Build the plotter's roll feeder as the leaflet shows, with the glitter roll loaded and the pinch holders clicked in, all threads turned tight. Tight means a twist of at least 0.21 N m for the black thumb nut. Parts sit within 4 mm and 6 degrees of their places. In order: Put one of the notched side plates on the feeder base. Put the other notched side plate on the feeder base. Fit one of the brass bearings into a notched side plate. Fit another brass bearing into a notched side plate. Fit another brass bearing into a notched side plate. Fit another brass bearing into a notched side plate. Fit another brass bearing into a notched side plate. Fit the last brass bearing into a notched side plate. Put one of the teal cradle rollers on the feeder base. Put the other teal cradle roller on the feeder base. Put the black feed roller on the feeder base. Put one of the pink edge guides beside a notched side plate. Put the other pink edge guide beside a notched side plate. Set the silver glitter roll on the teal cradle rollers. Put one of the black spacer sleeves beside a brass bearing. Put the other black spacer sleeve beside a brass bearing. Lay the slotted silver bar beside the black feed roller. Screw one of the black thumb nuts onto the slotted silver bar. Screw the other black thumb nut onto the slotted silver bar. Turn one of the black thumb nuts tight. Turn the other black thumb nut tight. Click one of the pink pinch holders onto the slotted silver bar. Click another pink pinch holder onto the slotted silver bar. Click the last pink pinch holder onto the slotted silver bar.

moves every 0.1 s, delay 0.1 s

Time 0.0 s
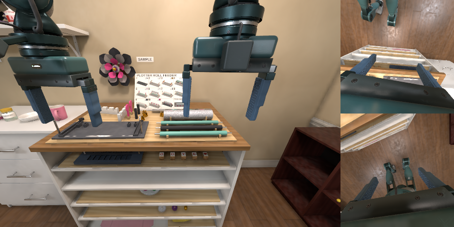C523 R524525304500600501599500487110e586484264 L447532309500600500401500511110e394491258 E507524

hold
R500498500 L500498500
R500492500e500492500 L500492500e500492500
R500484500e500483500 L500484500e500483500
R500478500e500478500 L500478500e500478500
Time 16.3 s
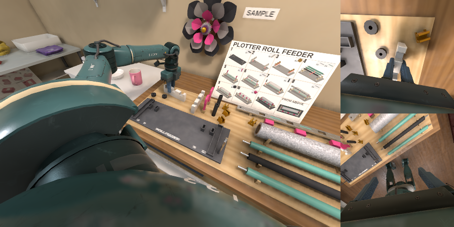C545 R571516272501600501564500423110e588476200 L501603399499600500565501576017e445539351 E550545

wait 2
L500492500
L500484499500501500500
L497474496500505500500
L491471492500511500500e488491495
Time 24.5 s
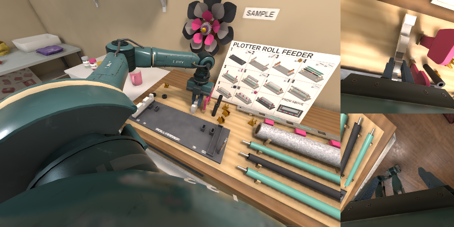C545 R612565216500600500535500406110e602523142 L534603370500600501587501451018e461538354 E550545

hold
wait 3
L500494500
L500487500
L500475500
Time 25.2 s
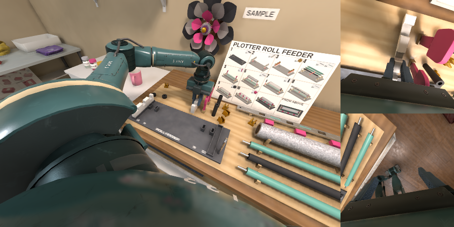C545 R612565216500600500535500406110e602523142 L534601370500600501587501451017e461538354 E550545

L500465500
L501459499
L501458495
L502460486499500501500
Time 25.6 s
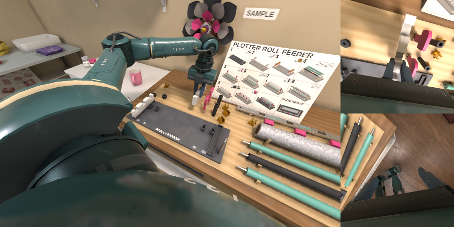C545 R612565216500600500535500406110e602523142 L534584369500600501587500451017e460533354 E550545

L504465475e505485499
L507476461e505488499
L508488450499500500500e506491499
L508500443498500501500e510495500
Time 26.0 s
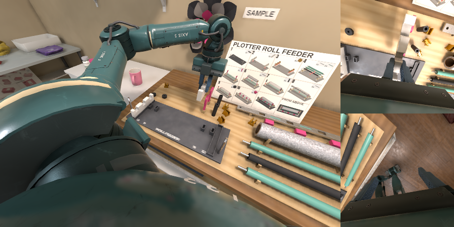C545 R612565216500600500535500406110e602523142 L536574357499600500587501451017e462528354 E550545

L509509440497500501500e515501501
L510521439498500501500e521503501
L509531440498500501500
L508535445498500501500
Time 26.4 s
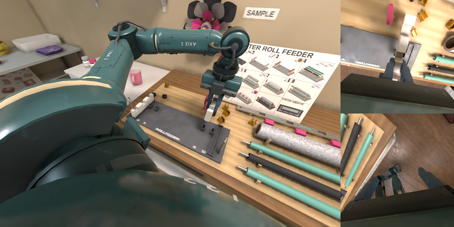C545 R612565216500600500535500406110e602523142 L540579331498600498587501451017e468528354 E550545

L507534455
L505526469498500500500
L503517481
L501508491
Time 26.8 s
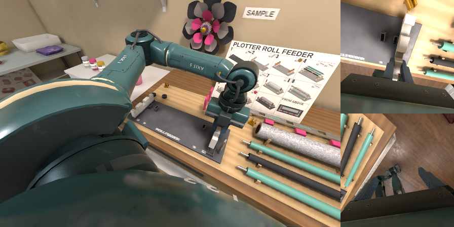C545 R612565216500600500535500406110e602523142 L543593314497600495587500451017e479533354 E550545

hold
hold
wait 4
L501504500
L501508500501501500500
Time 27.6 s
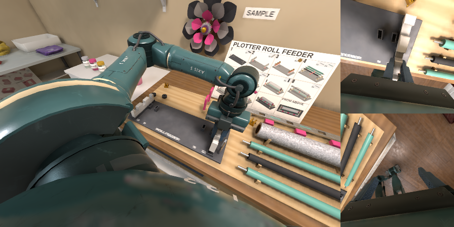C545 R612565216500600500535500406110e602523142 L543593313497600495587500451017e480533353 E550545

L500509500
L500506501
L501505501
L502504502500500500500
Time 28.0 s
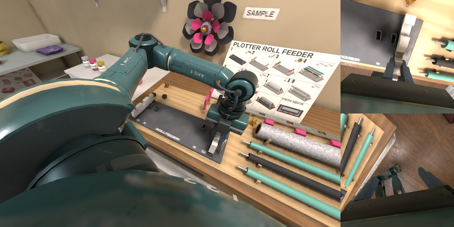C545 R612565216500600500535500406110e602523142 L543596313497600497587501450017e480534354 E550545

L501505500502500499500
L500507499503500498500
L500507499503500498500
L500505500503500498500
